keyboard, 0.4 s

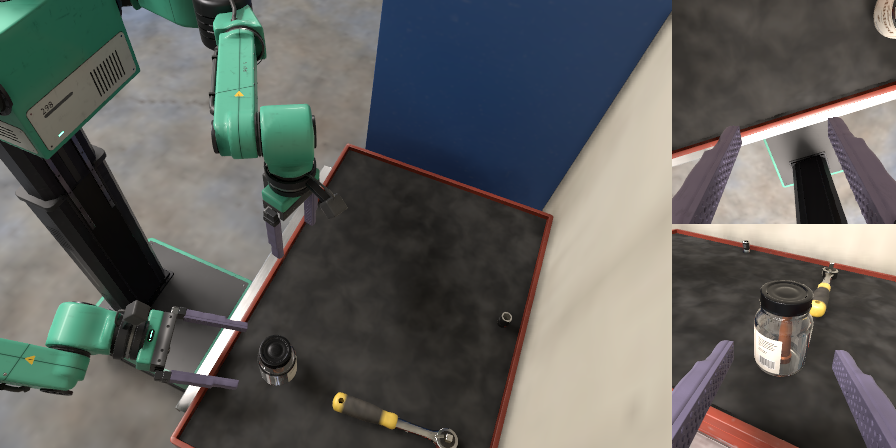R -133 756 263, 95 31 -5, -5 0 -100, 80. L -46 670 432, -1 100 0, -61 0 -79, 70. Camera 818, 3 83 56, 100 -3 0

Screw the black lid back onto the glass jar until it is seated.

R> a37 r17 w3 L> w1
